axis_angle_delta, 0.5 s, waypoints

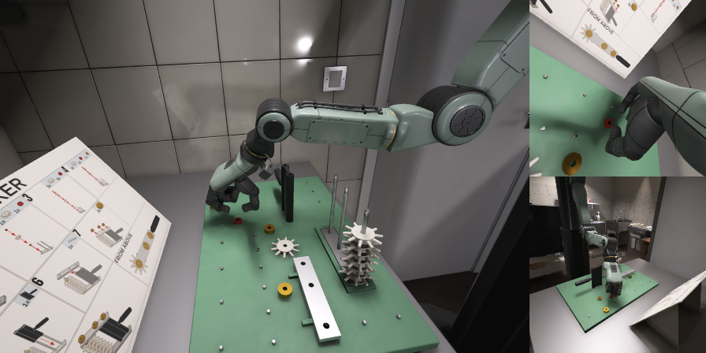R 715 -44 54, -11 -15 -98, 98 -15 -9, 17, tips 22 31 129, 23 82 131, 7 52 90, -13 49 79. Base. Camera 631 481 422, 2 -89 -46, -100 0 -4

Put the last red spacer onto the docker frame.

position: 0.2 0.2 -0.9; rotation: 0.54 -0.03 0.84 32.8; gripper: 1.7; thumb: 0.0 -0.1 0.0; index: 0.0 -0.1 0.0; middle: 0.0 0.0 0.0; ring: 0.0 0.0 0.0
base: 0.0 0.0 0.0
